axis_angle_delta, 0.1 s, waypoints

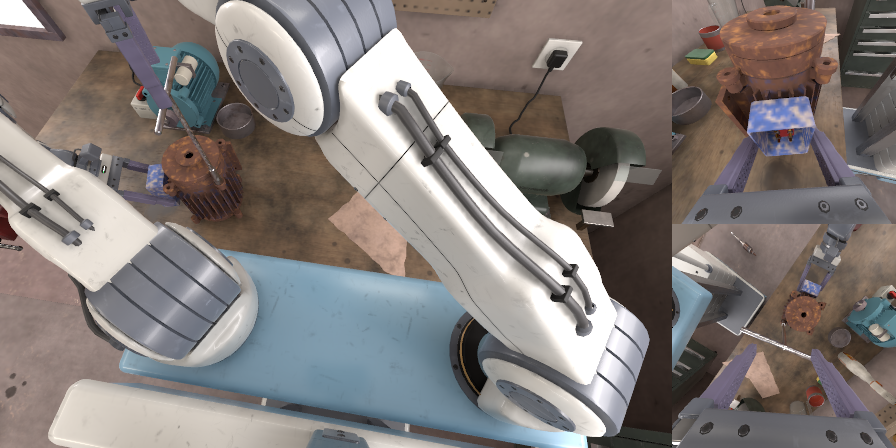R 552 292 420, 1 1 -100, 85 53 1, 80. L 563 438 88, 23 -77 -60, -96 -28 0, 62. Camera 222 -9 726, 43 8 -90, 16 -99 -1

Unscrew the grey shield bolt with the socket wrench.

right position: 0.0 0.0 0.0; rotation: 0.00 0.01 -1.00 35.7
left position: -0.1 0.0 0.1; rotation: -0.10 0.10 -0.99 0.9; gripper: 5.1
